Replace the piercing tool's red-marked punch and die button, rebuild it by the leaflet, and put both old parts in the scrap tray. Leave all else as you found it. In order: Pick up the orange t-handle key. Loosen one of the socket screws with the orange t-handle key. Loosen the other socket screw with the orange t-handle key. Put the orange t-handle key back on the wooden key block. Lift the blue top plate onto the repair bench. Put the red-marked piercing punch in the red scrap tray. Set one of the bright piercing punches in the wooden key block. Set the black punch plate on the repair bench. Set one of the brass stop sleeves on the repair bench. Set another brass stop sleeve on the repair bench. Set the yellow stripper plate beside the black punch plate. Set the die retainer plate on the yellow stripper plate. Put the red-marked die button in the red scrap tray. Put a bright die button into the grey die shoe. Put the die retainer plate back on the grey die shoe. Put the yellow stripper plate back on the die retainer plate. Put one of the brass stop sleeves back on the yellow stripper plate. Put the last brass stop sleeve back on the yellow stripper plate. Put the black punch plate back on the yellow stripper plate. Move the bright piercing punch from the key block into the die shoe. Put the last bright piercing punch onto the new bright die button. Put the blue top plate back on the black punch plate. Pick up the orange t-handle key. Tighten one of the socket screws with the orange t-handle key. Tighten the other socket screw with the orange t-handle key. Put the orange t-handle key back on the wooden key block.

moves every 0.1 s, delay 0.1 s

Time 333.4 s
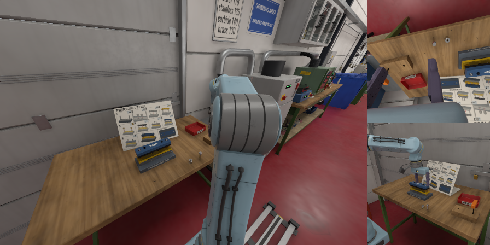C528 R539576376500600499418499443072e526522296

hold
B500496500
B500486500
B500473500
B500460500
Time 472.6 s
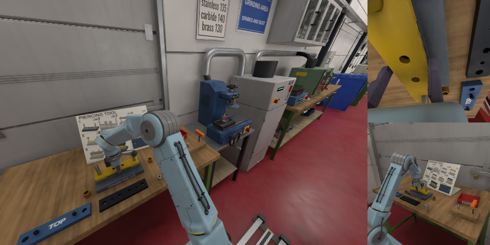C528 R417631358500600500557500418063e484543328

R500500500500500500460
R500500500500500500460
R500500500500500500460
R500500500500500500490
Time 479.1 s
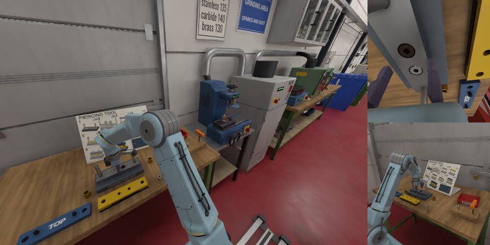C528 R417630357500600499557500418063e484543327

R499510501501500500500
hold
R500500500
R500501501500500500460
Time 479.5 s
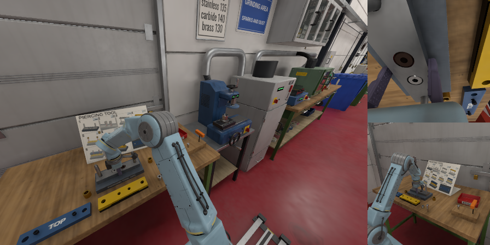C528 R417635357500600500557500418063e482544328

R500500500500500500460
R500500500500500500460
R500500500500500500460
R500500500500500500490
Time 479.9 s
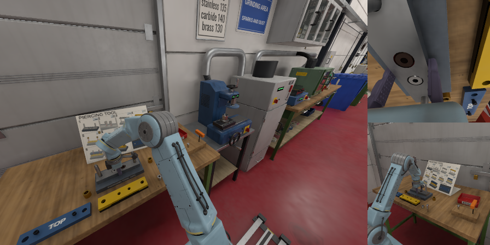C528 R417635358500600500557500418054e482544328

R500500500500500500490
R500500500500500500490
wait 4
R500494500
R500488500
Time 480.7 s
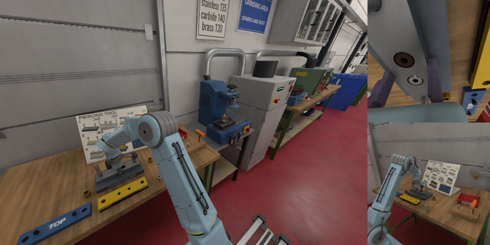C528 R417635358500600500557500418054e482544328

R500481500
R500478500
R500476500
R500476500
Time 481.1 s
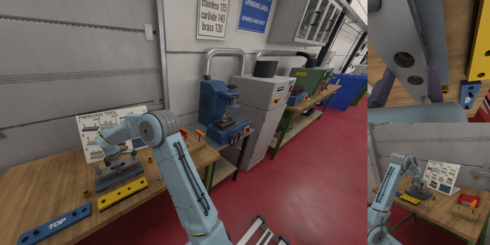C528 R417629357501600499557499418054e484543326

R500477500
R500481500
R500481500
R500480500
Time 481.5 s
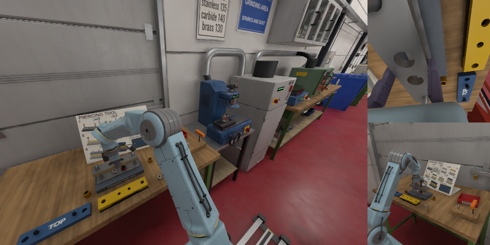C528 R417622357501600499557499418054e485541324

R500480500
R500481500
R500479500
R501477498
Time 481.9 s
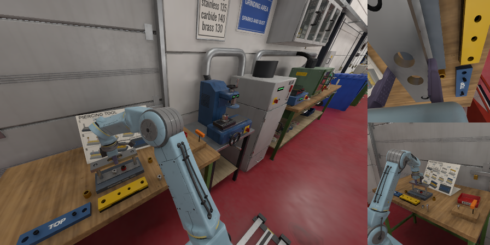C528 R417614357501600499557499418054e486539322

R506474491
R512475481
R520491470501501501500
R525511462
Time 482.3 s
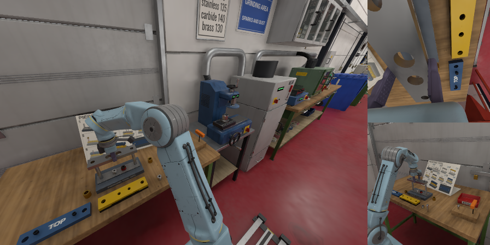C528 R421605352500600500557500418054e490535317

R527521458
R526523460
R522531468
R516539477
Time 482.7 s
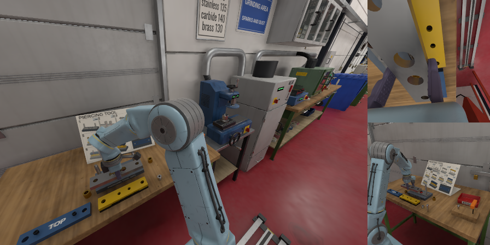C528 R431614337500600500556500417054e498528307

R508538487
R503529494
R501521498
R501513500
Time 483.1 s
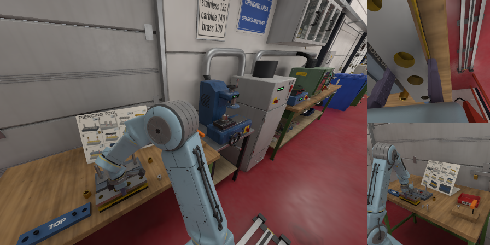C528 R436631330501600500556499417054e496529308

R500504501
hold
hold
R500501500501500501510
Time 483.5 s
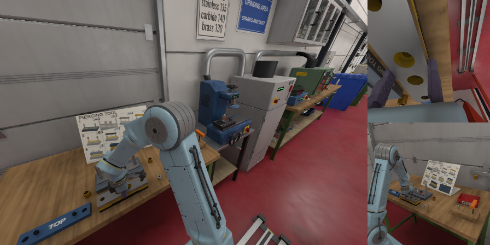C528 R436636330501600500556499417054e494531310

R500501500501500501509
R500500500
R500500500500500500500
hold
hold
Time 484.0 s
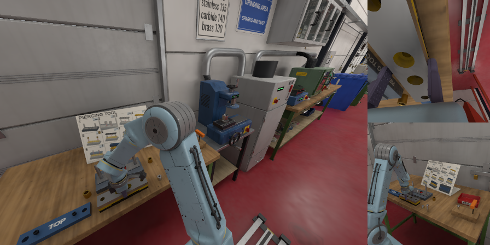C528 R436636330500600500556500417063e494530310

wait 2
R501493500
R500486501
R496481508500501500500
R492481518500502500474
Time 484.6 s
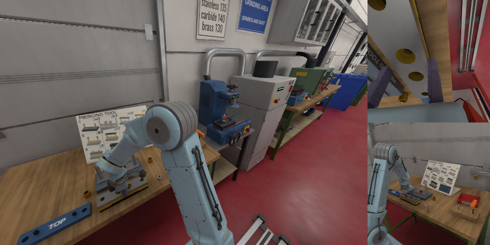C528 R436634330500600500556500417063e495530309

R487486530500502500500
R482492538500503500500
R480498543500504500500e487517529
R481499542500503500500
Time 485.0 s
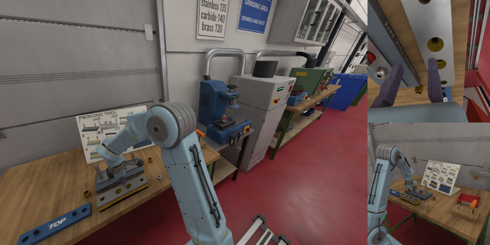C528 R430627342500600500553500415037e493532314

R482500540500503500500
R483500534500503500500
R488500524
R492500517501501500500
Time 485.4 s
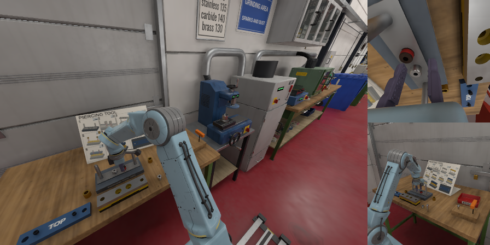C528 R422626358500600500549500413037e487540325

R496500508
hold
hold
R500507500500500500497
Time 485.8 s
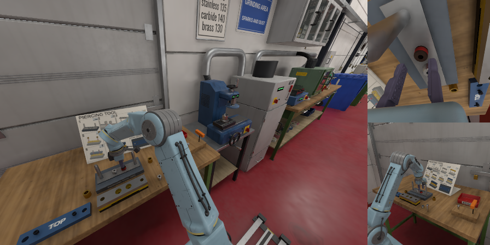C528 R419627363500600500548500413037e485542327

R500515501
R499518501
R499516501
R499510501
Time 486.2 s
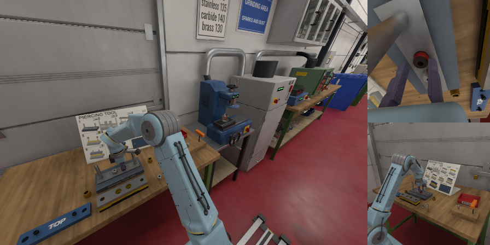C528 R419632363500600500548500412034e484544329

R500503501
hold
R500500500500500500466
R500500500
